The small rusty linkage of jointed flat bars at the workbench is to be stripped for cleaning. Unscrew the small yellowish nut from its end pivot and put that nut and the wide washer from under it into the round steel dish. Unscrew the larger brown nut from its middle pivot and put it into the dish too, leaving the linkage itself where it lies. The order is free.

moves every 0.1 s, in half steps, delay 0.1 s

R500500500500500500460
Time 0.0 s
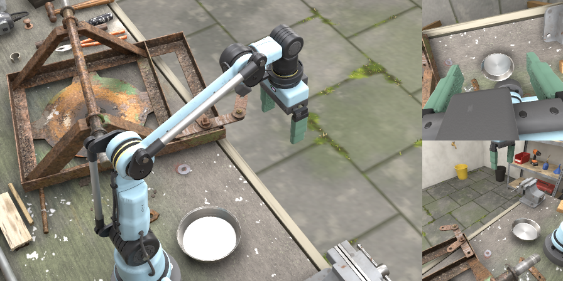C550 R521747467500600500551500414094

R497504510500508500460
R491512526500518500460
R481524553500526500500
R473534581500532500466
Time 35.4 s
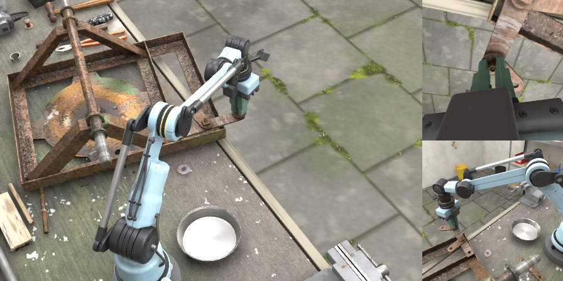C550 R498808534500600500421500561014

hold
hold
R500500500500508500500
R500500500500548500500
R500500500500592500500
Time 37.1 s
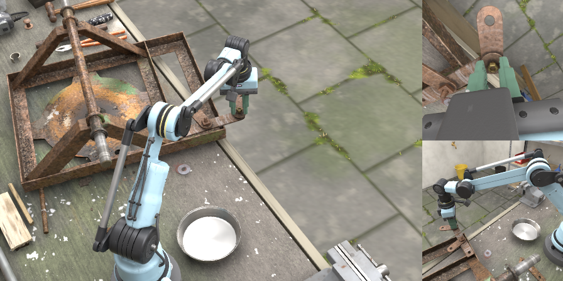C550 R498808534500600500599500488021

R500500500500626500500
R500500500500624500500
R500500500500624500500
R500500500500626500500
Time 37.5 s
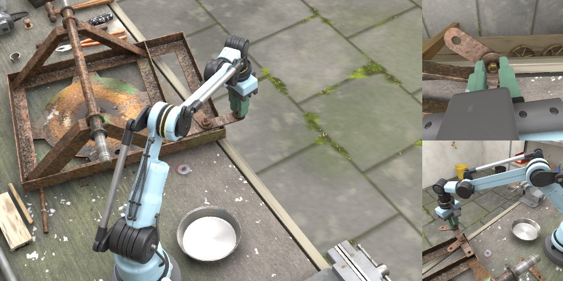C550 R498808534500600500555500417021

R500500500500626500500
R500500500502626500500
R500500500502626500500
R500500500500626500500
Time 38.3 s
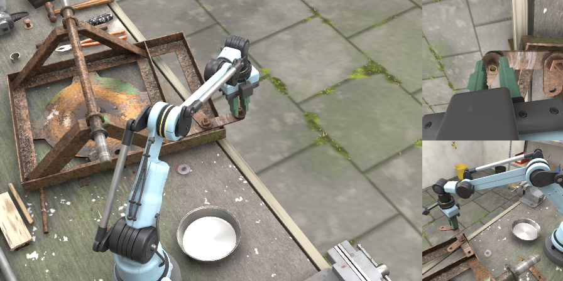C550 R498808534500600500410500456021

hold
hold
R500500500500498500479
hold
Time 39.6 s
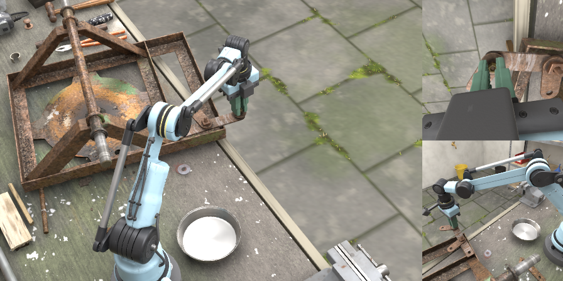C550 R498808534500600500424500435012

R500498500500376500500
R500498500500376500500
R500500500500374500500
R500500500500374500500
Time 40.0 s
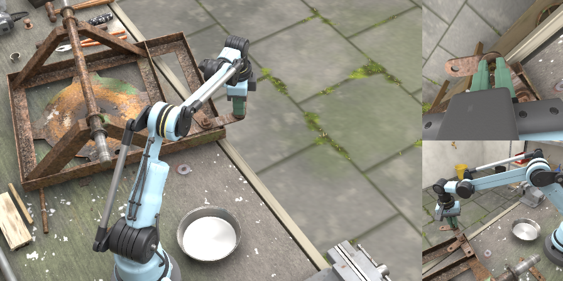C550 R498808534500600500500500400012

R500500500500376500500
R500500500498374500500
R500500500498374500500
R500500500500374500500
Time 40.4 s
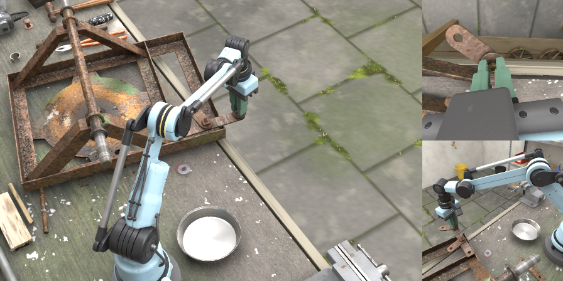C550 R498808534500600500577500436012

R500500500500374500500
R500500500500374500500
R500498500500374500500
R500498500500374500500
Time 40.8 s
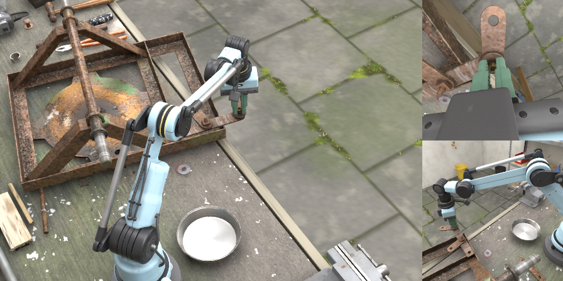C550 R498808534500600500598500518012

R500500500500374500500
R500498500500374500500
R500498500500374500500
R500500500500376500500
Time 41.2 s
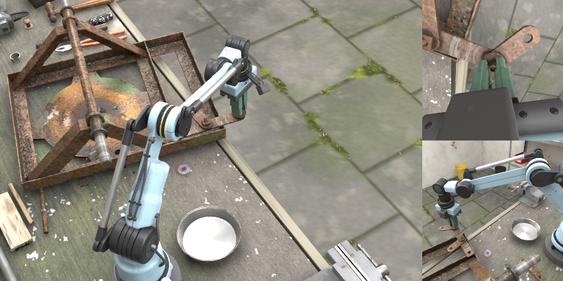C550 R498808534500600500550500587012

R500498500500374500500
R500498500500376500500
R500500500500374500500
R500500500500382500500
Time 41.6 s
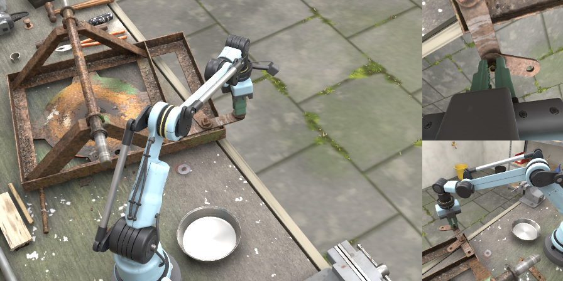C550 R498808534500600500466500594012

R500500500500422500500
hold
hold
hold
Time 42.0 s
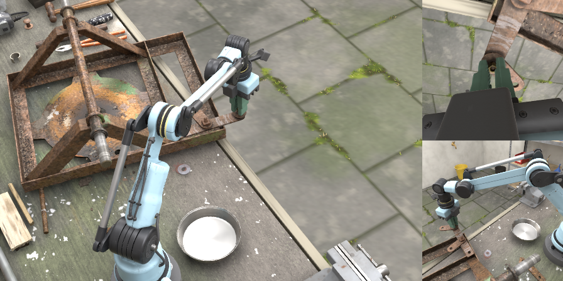C550 R498808534500600500421500561012

R500500500500500500510
R500500500500500500509
hold
hold
R500500500500508500500
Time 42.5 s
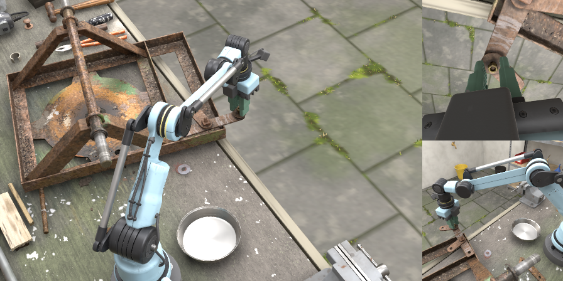C550 R498808534500600500421500561022

R500500500500548500500
R500500500500594500500
R500500500500620500500
R500500500500624500500
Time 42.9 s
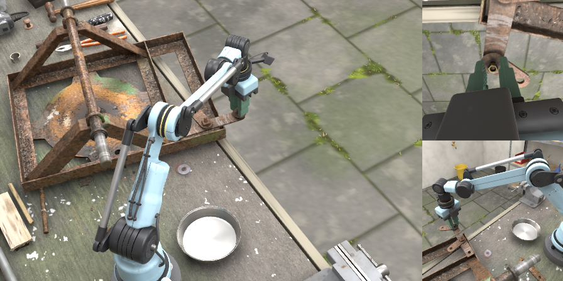C550 R498808534500600500444500583021

R500500500500624498500
R500500500500626498500
R500500500500624500500
R500500500500626500500
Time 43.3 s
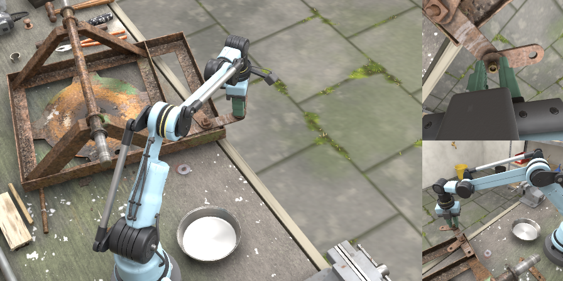C550 R498808534500600500527500596021

R500500500500626500500
R500500500500624500500
R500500500500626500500
R500500500500626500500
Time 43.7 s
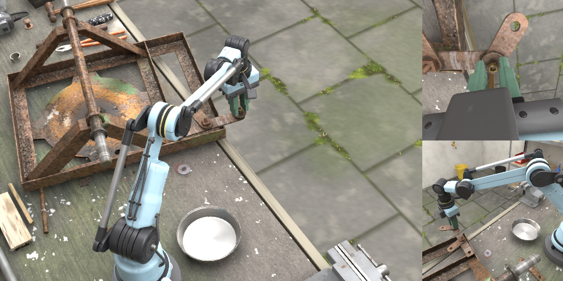C550 R498808534500600500591500542021

R500500500500624500500
R500500500500626500500
R500500500500626500500
R500500500500626500500
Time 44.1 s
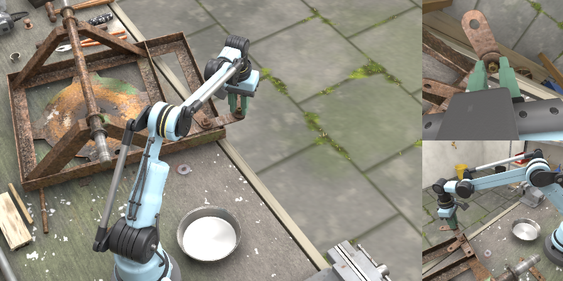C550 R498808534500600500590500457021

R500500500500624500500
R500500500500626500500
R500500500500626500500
R500500500500626500500
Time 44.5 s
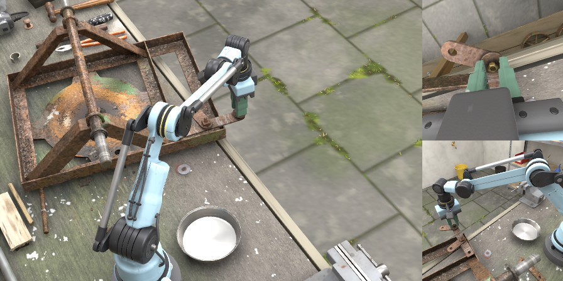C550 R498808534500600500525500403021

R500500500500626498500
R500500500500626498500
R500500500502626500500
R500500500502618500500
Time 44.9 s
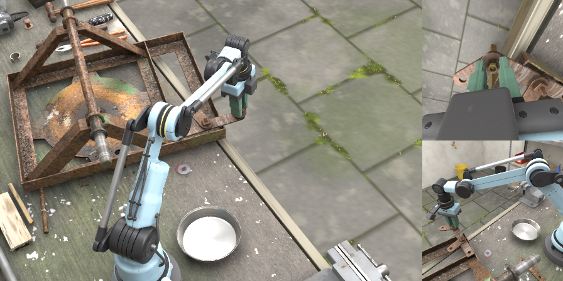C550 R498808534500600499442500419021

R500500500500576500500
R500500500500532500500
hold
R500500500500500500500
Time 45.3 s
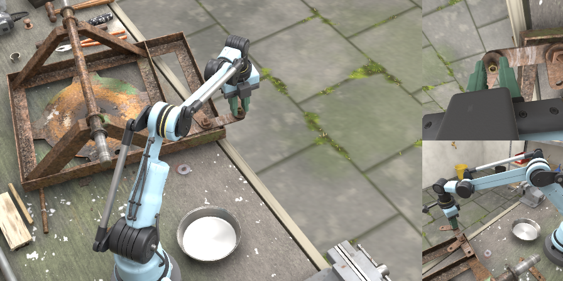C550 R498808534500600500408500462021

hold
R500500500500500500479
hold
hold
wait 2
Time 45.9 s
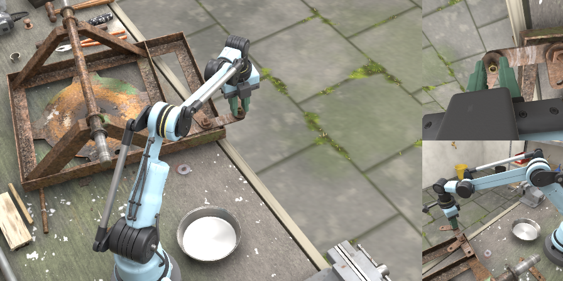C550 R498808534500600500407500462020

hold
hold
hold
R500500500500474500500
R500498500500428500500
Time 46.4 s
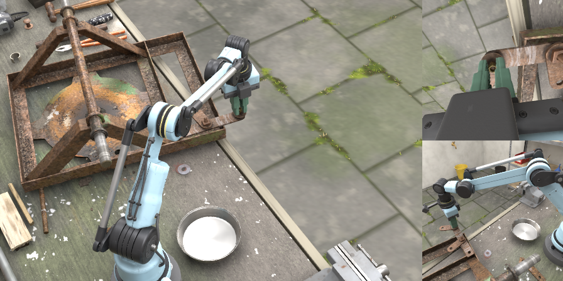C550 R498808534500600500408500461012

R500498500500390500500
R500498500500378500500
R500498500500374500500
R500498500500374500500
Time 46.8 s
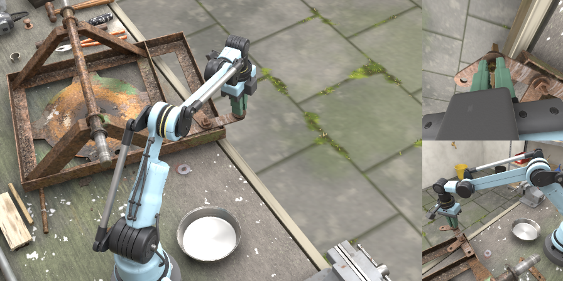C550 R498808534500600500458500409012

R500498500500374500500
R500500500500374500500
R500500500500376500500
R500498500500376500500
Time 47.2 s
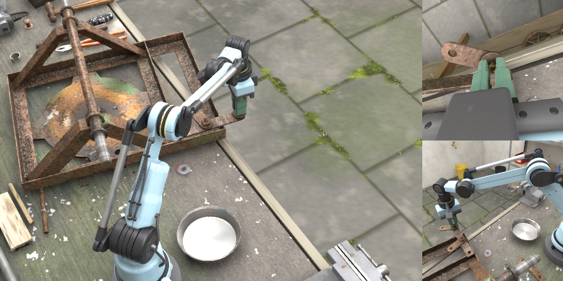C550 R498808534500600500542500409012

R500498500500374500500
R500498500500374498500
R500498500500374498500
R500498500500374500500
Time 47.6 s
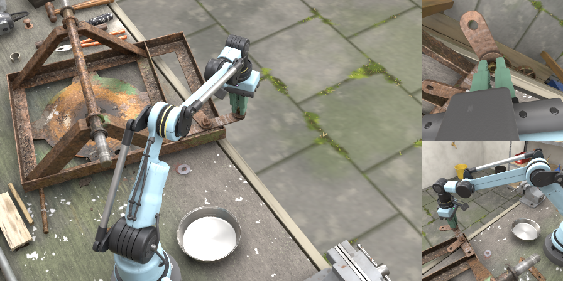C550 R498808534500600500597500474012

R500498500500374500500
R500498500500374500500
R500498500500376500500
R500498500500374500500
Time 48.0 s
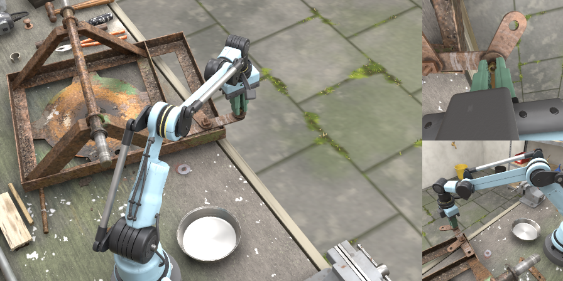C550 R498808534500600500582500558012

R500498500500374500500
R500498500500376500500
R500498500500374500500
R500498500500376500500
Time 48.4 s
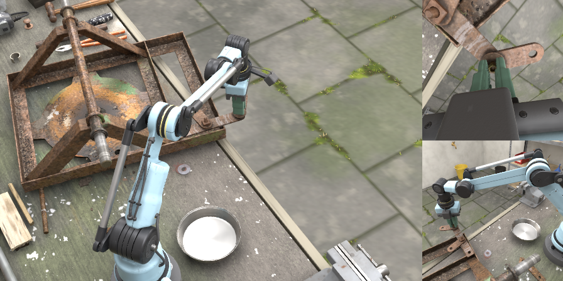C550 R498808534500600500509500600012

R500498500500374500500
R500500500500374500500
R500500500500400500500
R500500500500448500500
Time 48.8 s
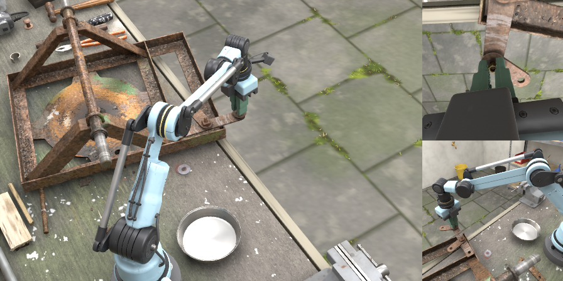C550 R498807534500600500430500571012

hold
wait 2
R500500500500500500510
R500500500500500500509
hold
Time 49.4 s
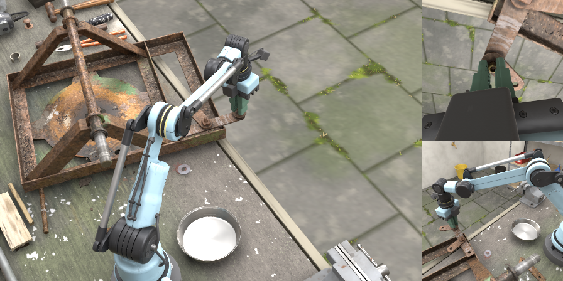C550 R498807534500600500421500561012

hold
hold
hold
R500500500500526500500
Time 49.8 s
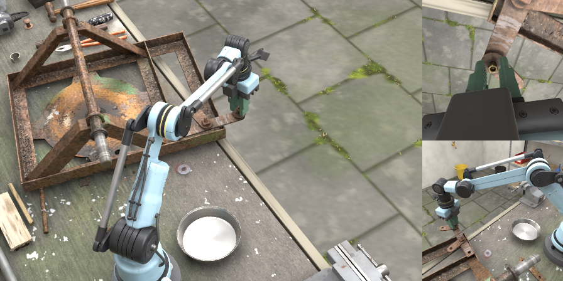C550 R498807534500600500421500561021

R500500500500572500500
R500500500500608500500
R500500500500622500500
R500500500500626500500
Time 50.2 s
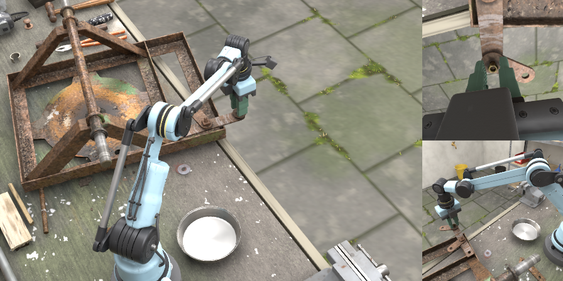C550 R498807534500600500463500593021

R500500500500626500500
R500500500500626500500
R500500500500624500500
R500500500500624500500
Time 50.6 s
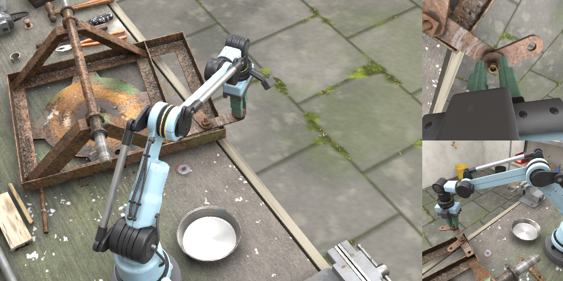C550 R498807534500600500547500588021

R500500500500626500500
R500500500500626500500
R500500500500626500500
R500500500500626500500
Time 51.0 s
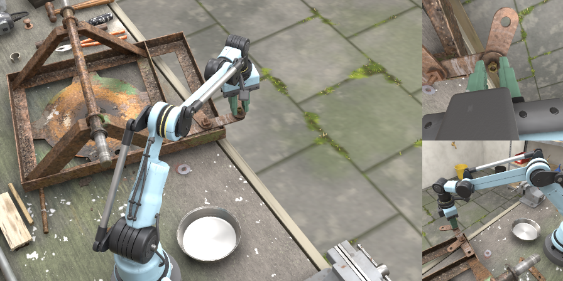C550 R498807534500600500598500521021

R500500500500626500500
R500500500500626500500
R500500500500626500500
R500500500500626500500
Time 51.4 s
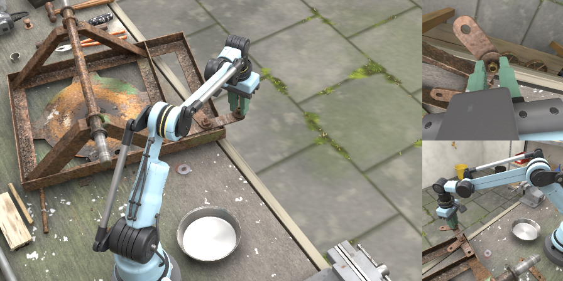C550 R498807534500600500579500438021

R500500500500626500500
R500500500500626500500
R500500500500624500500
R500500500500624500500
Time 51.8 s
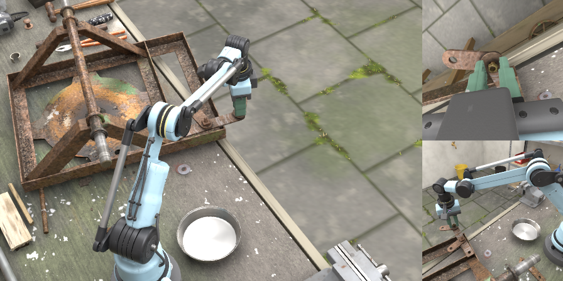C550 R498807534500600500503500400021

R500500500500626500500
R500500500500626500500
R500500500500624500500
R500500500500598500500
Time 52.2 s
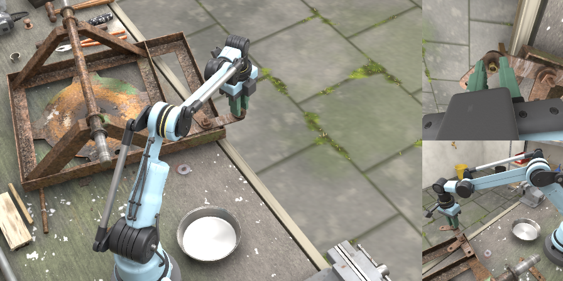C550 R498807534500600500425500433021

R500500500500552500500
R500500500500518500500
hold
hold
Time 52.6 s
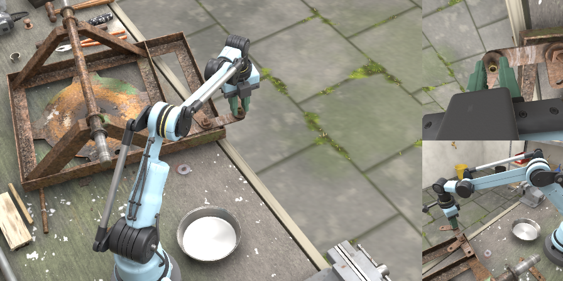C550 R498807534500600500407500463021

R500500500500498500479
hold
hold
hold
hold
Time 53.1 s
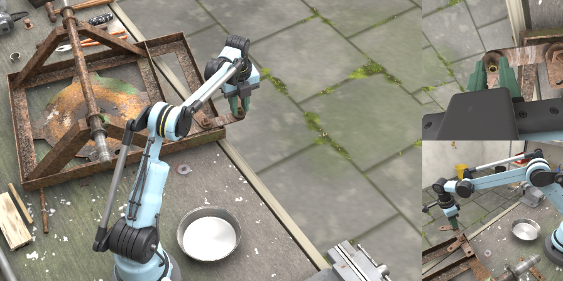C550 R498807534500600500407500462017

hold
R500500500500492500500
R500500500500452500500
R500500500500408500500
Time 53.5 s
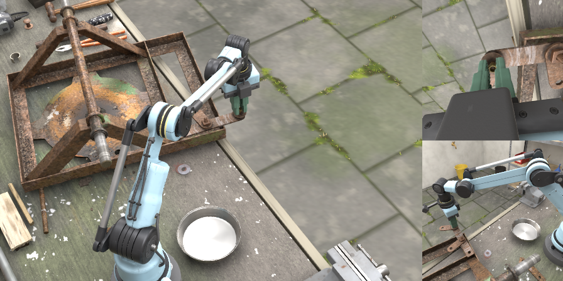C550 R498807534500600500408500460012

R500500500500380500500
R500500500500374500500
R500500500500374500500
R500500500500376500500
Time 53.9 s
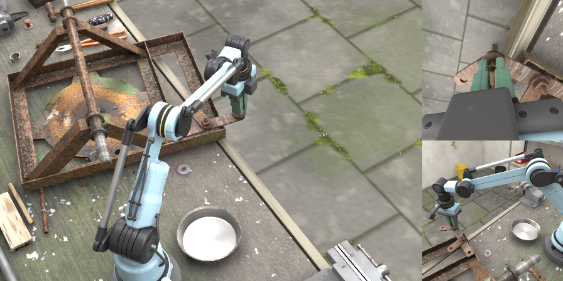C550 R498807534500600500458500409012

R500500500500376500500
R500500500500374500500
R500500500500374500500
R500500500500374500500
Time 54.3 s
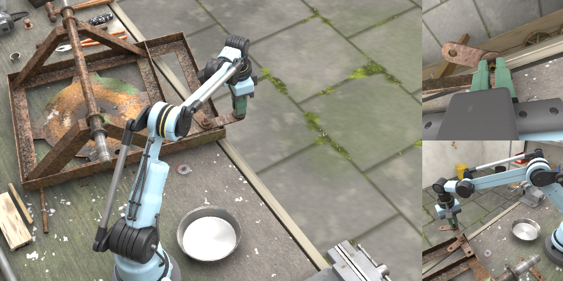C550 R498807534500600500542500409012

R500500500500376500500
R500500500500376500500
R500500500500374500500
R500500500500374500500
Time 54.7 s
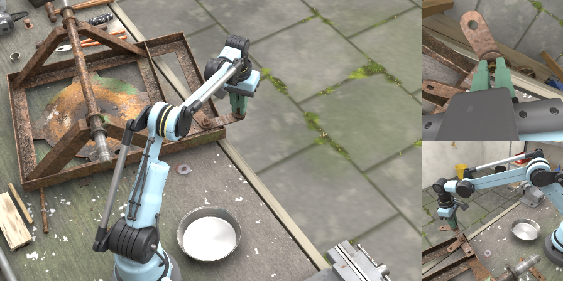C550 R498807534500600500597500474012

R500500500500374500500
R500500500500374500500
R500500500500374500500
R500500500500376500500
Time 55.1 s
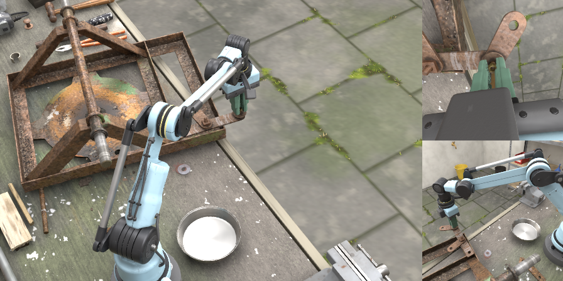C550 R498807534500600500582500558012

R500500500500374498500
R500500500500376498500
R500500500500374500500
R500500500500376500500
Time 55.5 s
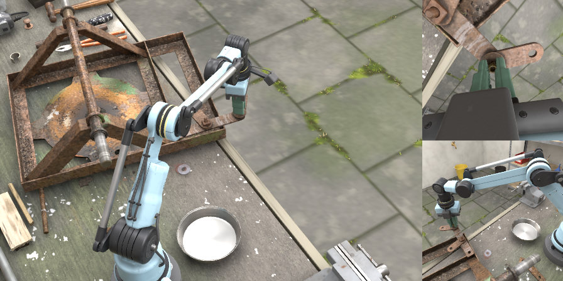C550 R498807534500600500508500600012

R500500500500374500500
R500500500500382500500
R500500500500424500500
R500500500500468500500
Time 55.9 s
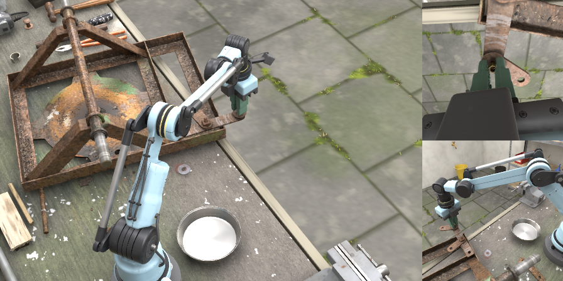C550 R498807534500600500430500572012

hold
hold
R500500500500500500510
R500500500500500500509
hold
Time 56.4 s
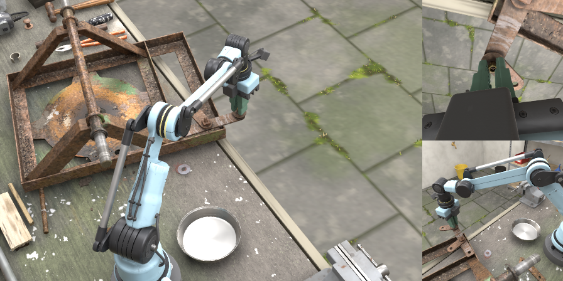C550 R498807534500600500421500561012

hold
hold
hold
R500500500500508500500
R500500500500548500500
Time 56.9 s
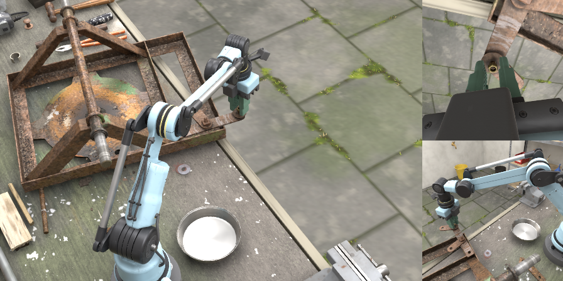C550 R498807534500600500421500561021

R500500500500594500500
R500500500500620500500
R500500500500624500500
R500500500500624500500
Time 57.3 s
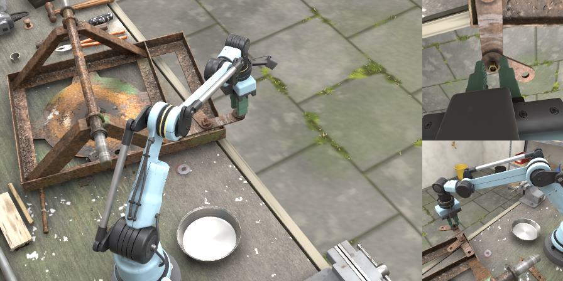C550 R498807534500600500463500593021

R500500500500626500500
R500500500500624500500
R500500500500624500500
R500500500500624500500
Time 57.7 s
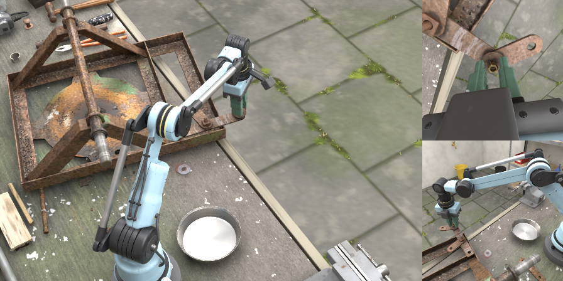C550 R498807534500600500547500588021

R500500500500626500500
R500500500500626500500
R500500500500626500500
R500500500500626500500
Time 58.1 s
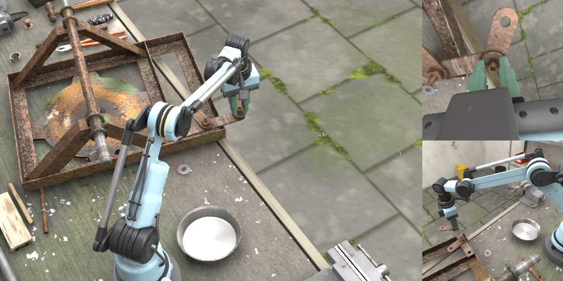C550 R498807534500600500598500521021

R500500500500624500500
R500500500500626500500
R500500500500624500500
R500500500500624500500
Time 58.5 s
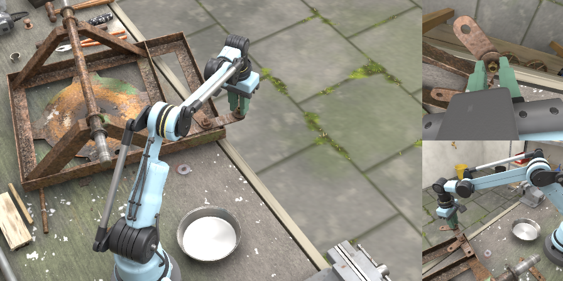C550 R498807534500600500579500438021

R500500500500626500500
R500500500500626500500
R500500500500624500500
R500500500502626500500
